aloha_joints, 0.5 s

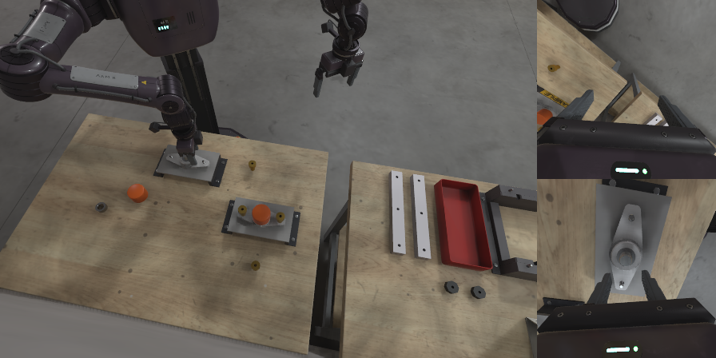R joints 97 29 -115 111 -68 -2 102, 403 -96 90, 0 0 -100, -93 37 0, 50. L joints -28 133 21 102 -67 33 128, 470 373 277, 0 0 -100, 0 100 0, 110. Torso joints 807. Base. Camera 973 -83 896, -42 20 -89, 41 91 1
[-0.496, 2.318, 0.372, 1.780, -1.167, 0.572, 2.228, 1.00, 1.697, 0.505, -2.004, 1.939, -1.182, -0.034, 1.782, 0.46, 0.807, 0.000, 0.000, 0.000]

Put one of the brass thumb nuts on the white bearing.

[-0.489, 2.321, 0.373, 1.780, -1.173, 0.578, 2.226, 1.00, 1.755, 0.175, -2.043, 1.650, -1.119, 0.145, 1.112, 0.46, 0.804, 0.000, 0.000, 0.000]
